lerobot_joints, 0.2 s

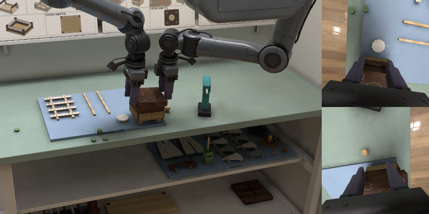R joints 6 -2 -47 89 -10 -91 -31, 344 71 885, 8 2 -100, -100 2 -8, 50. L joints 63 42 -108 111 -64 -37 65, 326 208 891, 8 7 -99, 100 -2 8, 50. Torso joints 666. Base. Camera -1166 676 1630, 83 -33 -44, -35 -94 4
{"right_j1.pos": 5.5, "right_j2.pos": -2.5, "right_j3.pos": -47.5, "right_j4.pos": 89.1, "right_j5.pos": -10.2, "right_j6.pos": -90.8, "right_j7.pos": -31.1, "right_grip.pos": 54, "left_j1.pos": 63.1, "left_j2.pos": 41.9, "left_j3.pos": -108.3, "left_j4.pos": 111.0, "left_j5.pos": -63.7, "left_j6.pos": -37.1, "left_j7.pos": 64.6, "left_grip.pos": 53, "t1.pos": 666.2, "forward.pos": 0.0, "left.pos": 0.0, "turn_left.pos": 0.0}

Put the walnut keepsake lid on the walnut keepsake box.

{"right_j1.pos": 6.1, "right_j2.pos": -3.2, "right_j3.pos": -47.7, "right_j4.pos": 87.9, "right_j5.pos": -10.0, "right_j6.pos": -89.9, "right_j7.pos": -31.0, "right_grip.pos": 53, "left_j1.pos": 63.8, "left_j2.pos": 41.8, "left_j3.pos": -109.5, "left_j4.pos": 110.6, "left_j5.pos": -61.8, "left_j6.pos": -36.4, "left_j7.pos": 63.5, "left_grip.pos": 53, "t1.pos": 666.4, "forward.pos": 0.0, "left.pos": -0.2, "turn_left.pos": 0.0}
